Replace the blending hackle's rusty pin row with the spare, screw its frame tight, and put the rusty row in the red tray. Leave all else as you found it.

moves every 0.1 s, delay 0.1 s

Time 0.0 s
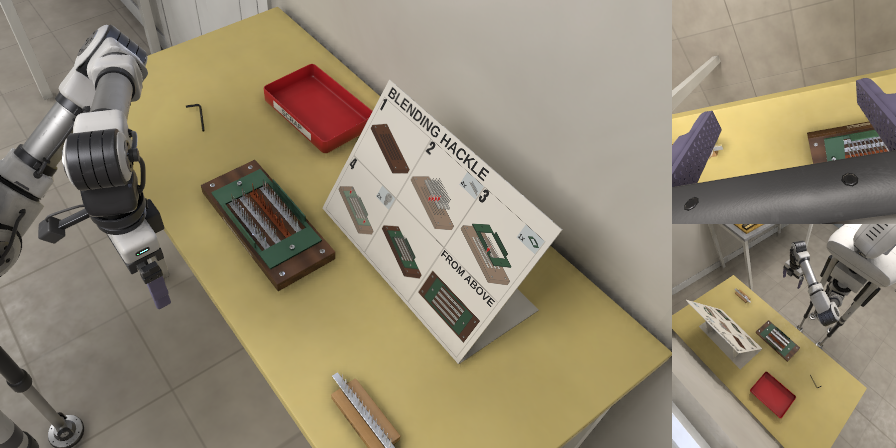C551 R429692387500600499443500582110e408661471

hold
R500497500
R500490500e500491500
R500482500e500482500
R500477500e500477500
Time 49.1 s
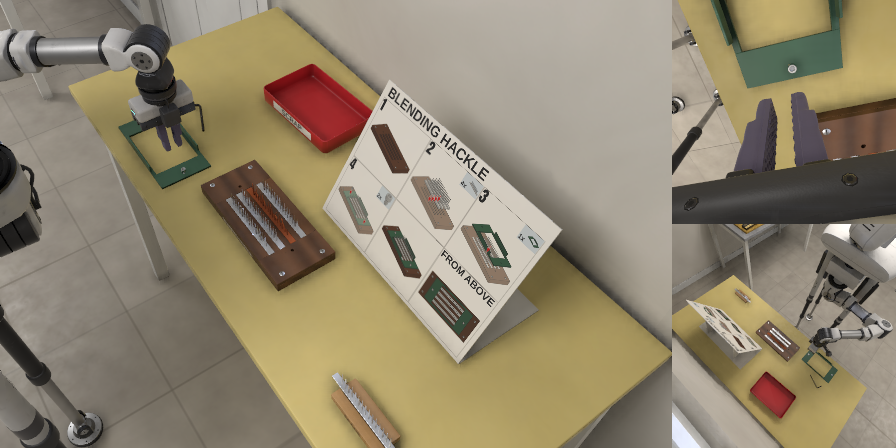C551 R419729490500600500583500556014e327682494

R547499471
R547499471500500499503
R547499471e554497511
R547500471
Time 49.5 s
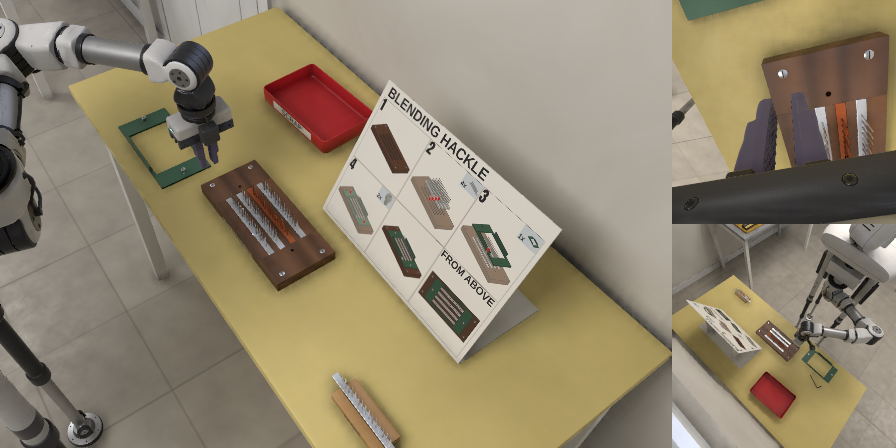C551 R438729477500600500583500556014e349678501

R545501473
R543502474
R539504476
R534508479
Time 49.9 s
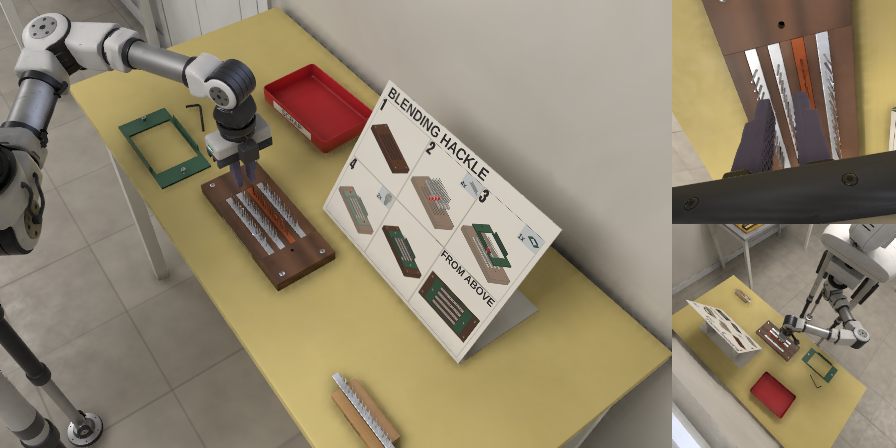C551 R457730466500600500583500556017e372676502

R524512485
R515514491
R507509496
hold
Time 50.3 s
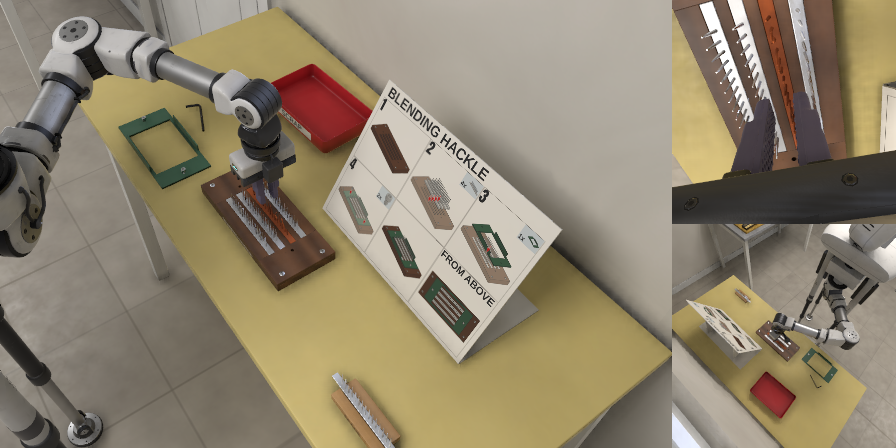C551 R466735460500600500582500557017e385677501

hold
R499501500500500500497
R500508500
R500515500
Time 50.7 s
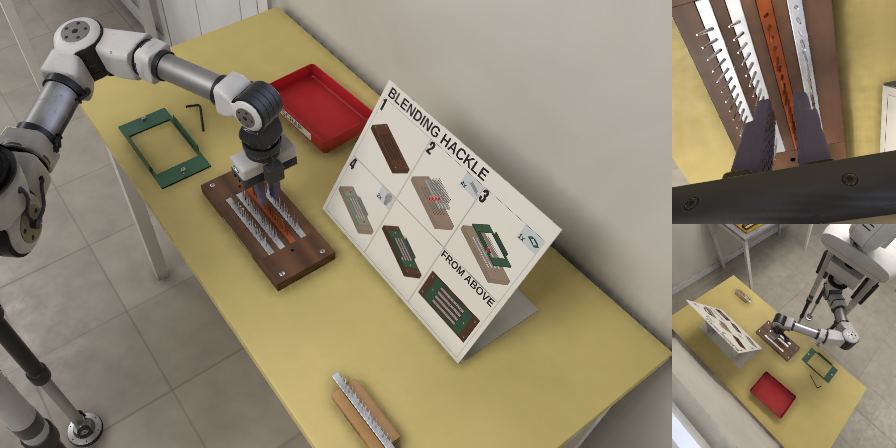C551 R466735460500600500582500557017e385677501

R500519500
R500519500
R500515500
R500509500
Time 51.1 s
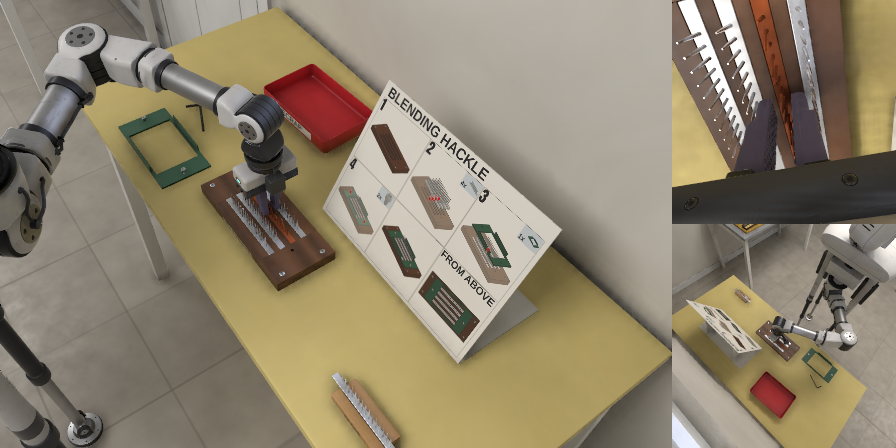C551 R466743460500600500583500556014e386681501

R500504500
R500501500
hold
R500500500500500500486
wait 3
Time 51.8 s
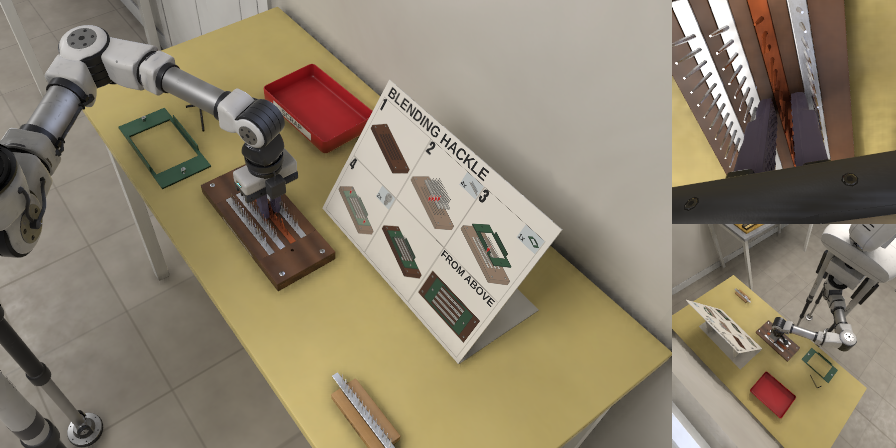C551 R466745460500600500583500556013e386682501

hold
hold
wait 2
R500487500e499497500
R500474501e499492499
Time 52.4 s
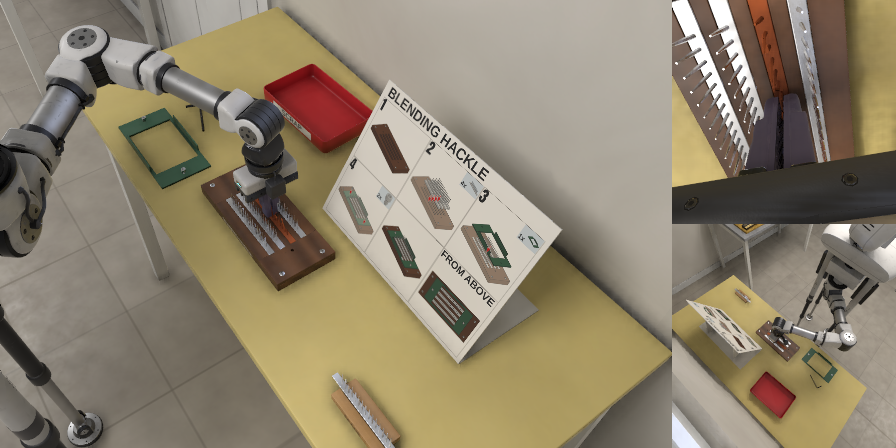C551 R466745460500600500583500556003e386682501

R500465503
R501465507
R505472521
R508481536
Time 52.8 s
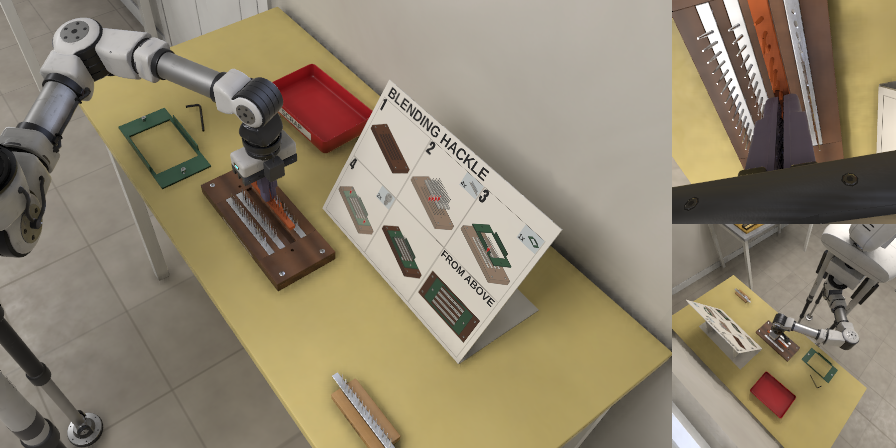C551 R466732461500600500583500556003e385677501

R511489546
R512494551
R513498555
R513500556
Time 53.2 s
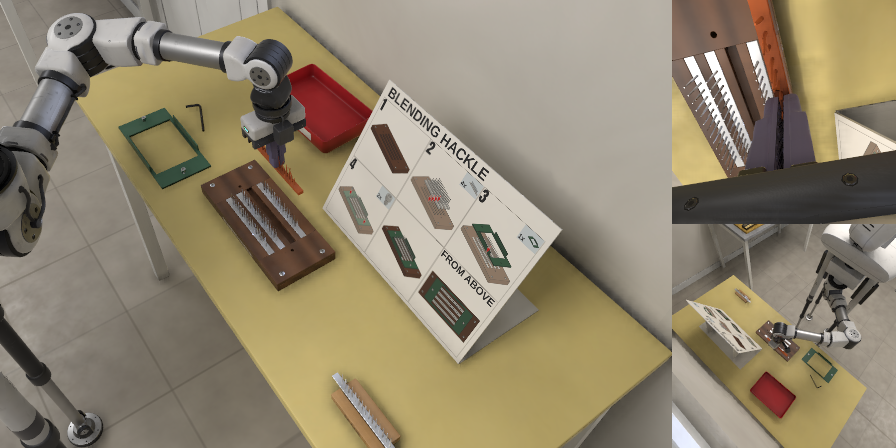C551 R471726479500600500583500556003e383675501

R514500556
R514500556
R514500557500500500500
R513500556
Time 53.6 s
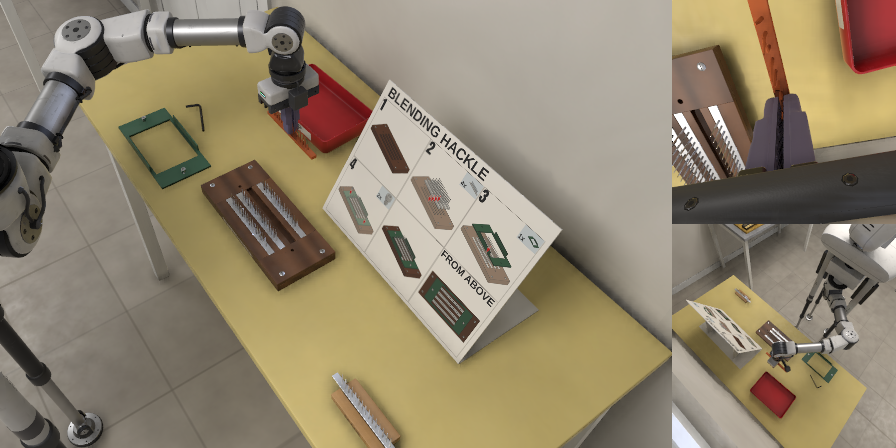C551 R478726506500600500583501556003e389677500

R513501554
R513502552501500499500
R512506548
R511510541
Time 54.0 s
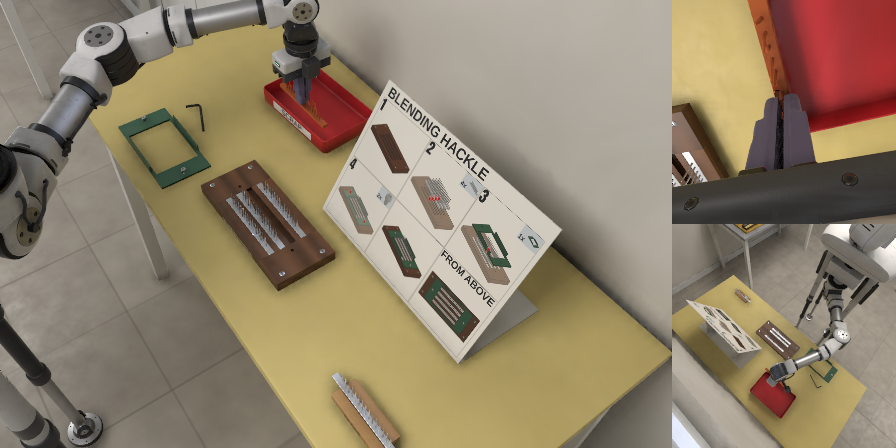C551 R483727528500600499582501557003e401679497

R508515529
R505517518
R503511508
R501504503
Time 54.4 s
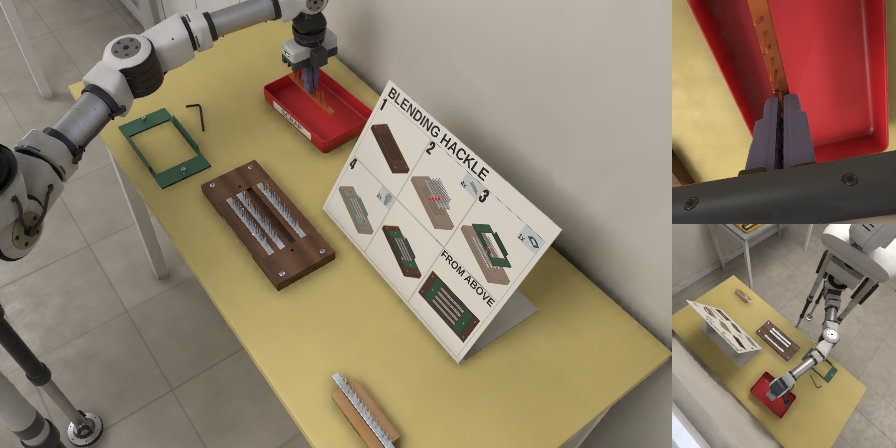C551 R486732539500600499583500556003e408682494

hold
hold
R499510500
R498521500
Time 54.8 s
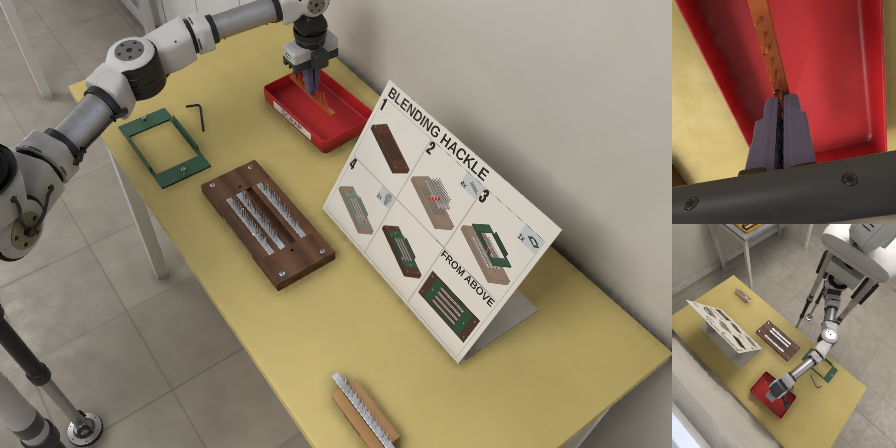C551 R486734539500600500583500556003e408683494

R498529500
R499528500
R500520500
R500511499
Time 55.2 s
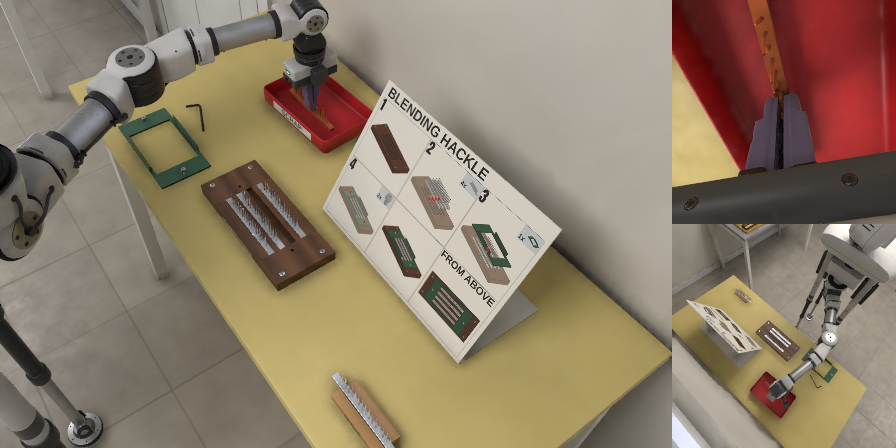C551 R486745540500600500583500556003e407688495

R500506500
R500505500
hold
hold
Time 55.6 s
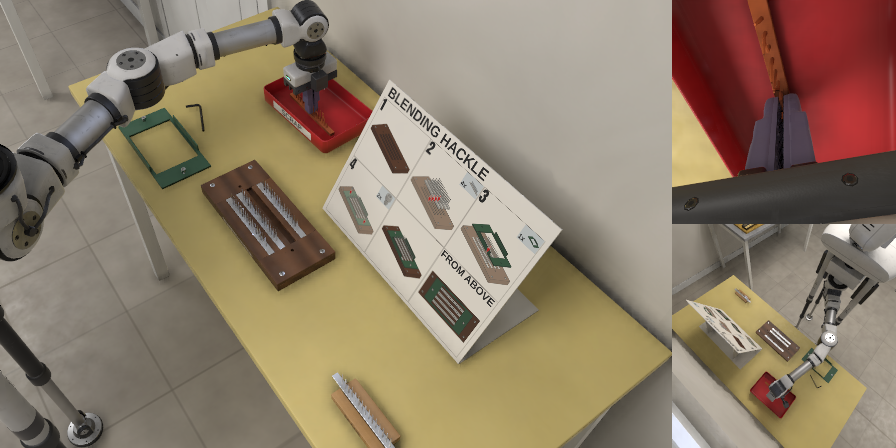C551 R486748539500600501582500557003e406689495

R500500500500500500500
hold
hold
hold
R500501500500500500515
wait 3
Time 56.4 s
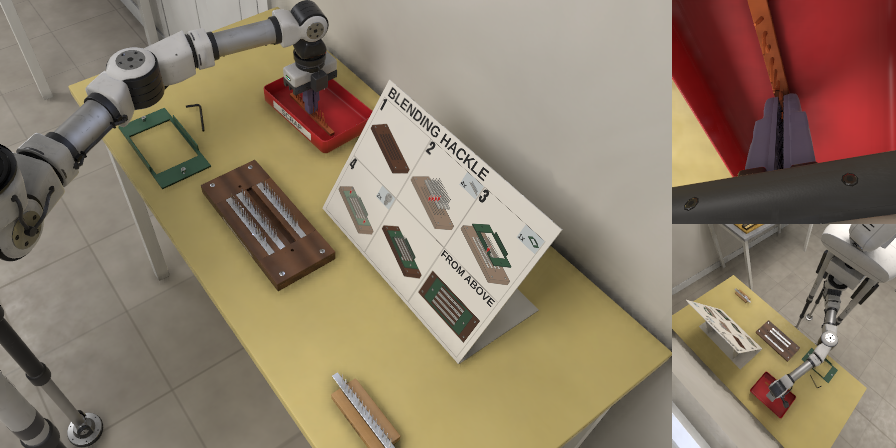C551 R486748539500600501582499557003e406689495

R500500500
hold
hold
R500491500499500500500
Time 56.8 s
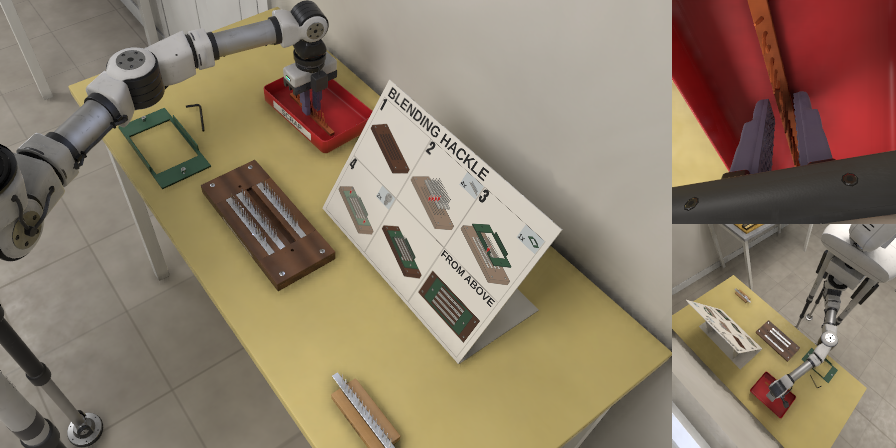C551 R486748539500600501582500557018e406689495

R500480500
R501471497
R500468492
R500470480500504500500
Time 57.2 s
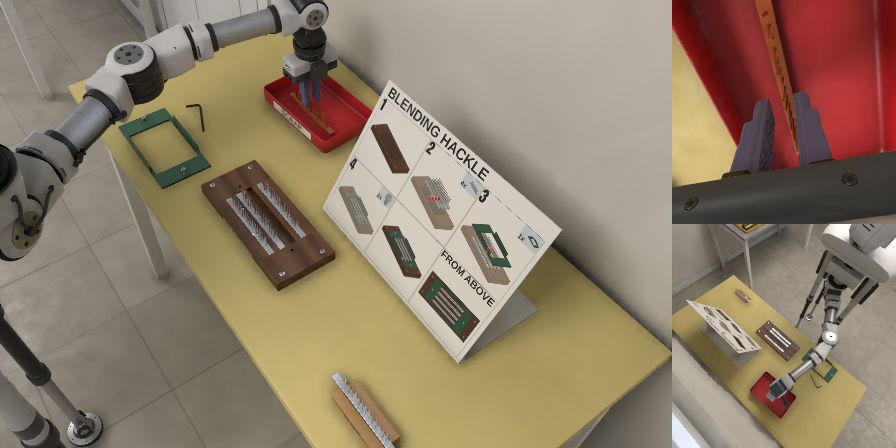C551 R486737538500600500582500557018e406684495

R498477467500509500500
R498486457500518500500
R498493451500528500500
R498497447499531501500
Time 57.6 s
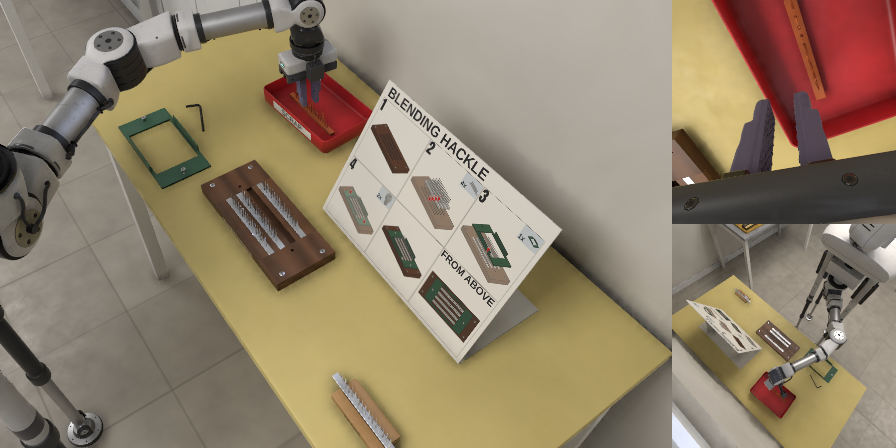C551 R485730521500600501594499534018e397680498

R498499444499529501500
R498500444499527500500
R498500444499526500500
R498500443499526500500
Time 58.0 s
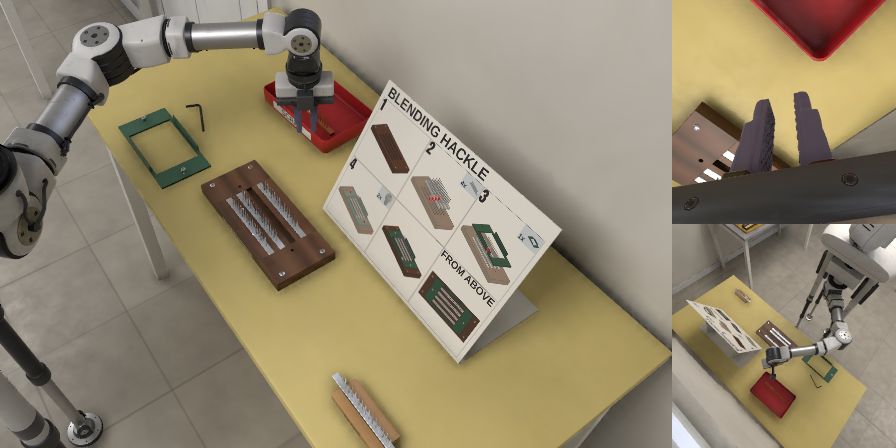C551 R483730498500600501600500495018e393679499

R498501443499526500500
R498501443499526500500
R498500444499526500500
R499500444500526500500e514503496
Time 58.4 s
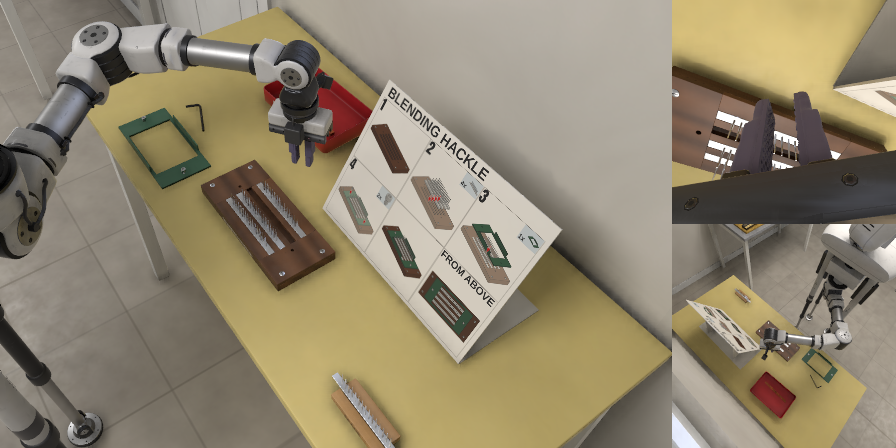C551 R482730477500600500593500463018e394678499

R499500444500525501500e517504495
R500501443499526501500
R501500444499526500500
R503500444499527500500
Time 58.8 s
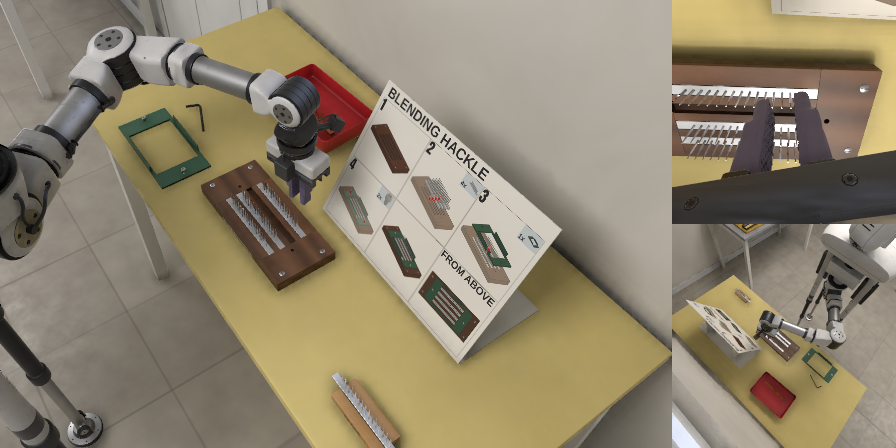C551 R482730451500600500569500428018e403679496

R505500445500527500500
R508500445500527500500
R511500445500526500503
R513500445499525500500
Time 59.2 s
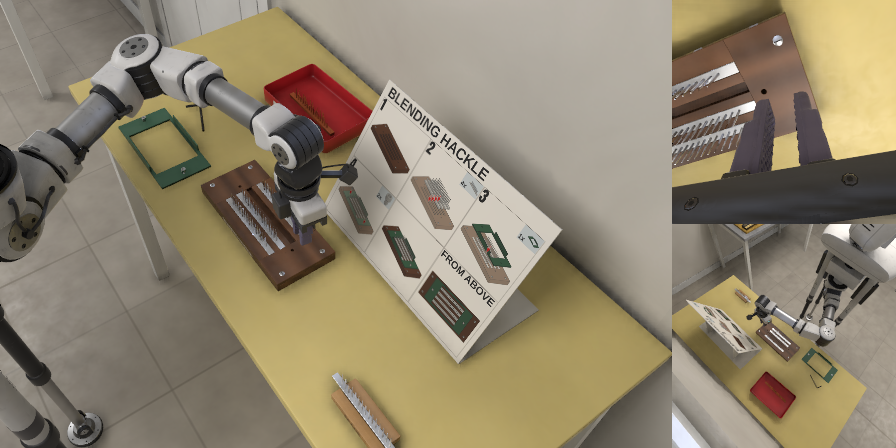C551 R484730427500600501536501407018e417679488

R515500446499524500500
R518500447499524500500e538503468
R520500448500525500500e538504464
R521500448500525500500e536503461
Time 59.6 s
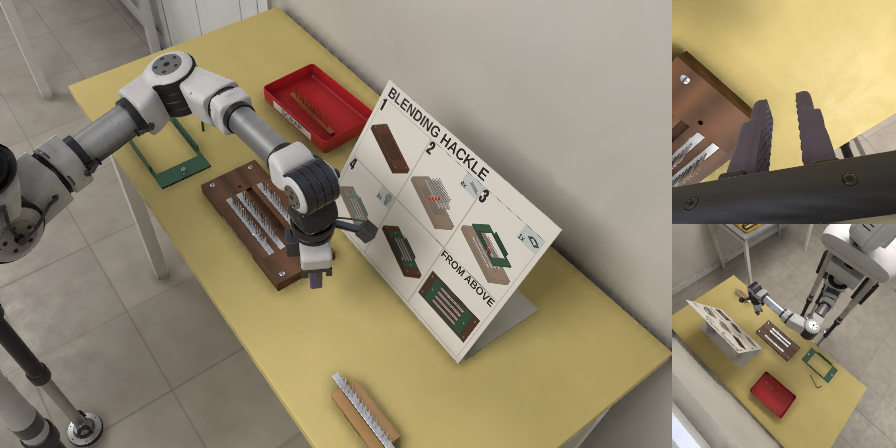C551 R490730407500600500505500400021e429679478

R522500449500525500500e534503458
R523500449500525500500
R524500449499525500503
R523500449499526499500
